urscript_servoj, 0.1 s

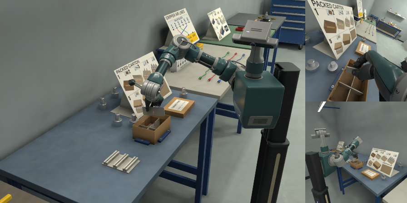R joints 117 13 -122 91 -76 112 7, 522 -112 141, 22 -24 -94, -45 -89 12, 0, tips 15 39 125, 24 51 126, 6 54 125, -10 42 56, -22 42 51. Torso joints 665. Base. Camera 521 1349 878, -1 -90 -43, -100 1 0
servoj([2.0366, 0.2294, -2.1270, 1.5837, -1.3350, 1.9539, 0.1135])
rq_move(255)
set_thumb([0.015, 0.039, 0.125])
set_index([0.024, 0.051, 0.126])
set_middle([0.006, 0.054, 0.125])
set_ring([-0.010, 0.042, 0.056])
set_little([-0.022, 0.042, 0.051])
set_torso([0.665])
set_base([0.000, 0.000, 0.0000])

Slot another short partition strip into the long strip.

servoj([2.1044, 0.2479, -2.2341, 1.6465, -1.2894, 1.8675, 0.1144])
rq_move(254)
set_thumb([0.017, 0.055, 0.119])
set_index([0.022, 0.044, 0.123])
set_middle([0.006, 0.048, 0.123])
set_ring([-0.011, 0.042, 0.057])
set_little([-0.021, 0.042, 0.051])
set_torso([0.664])
set_base([0.000, 0.000, -0.0003])
